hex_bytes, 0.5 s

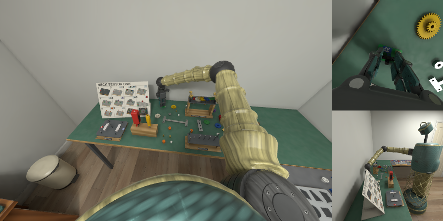R -40 698 824, 0 100 -1, 37 -1 -93, 30. Base. Head -24 44. Camera 725, 0 69 72, 100 0 0

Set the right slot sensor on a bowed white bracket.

8048077FC7F381A800FF3800800800800800
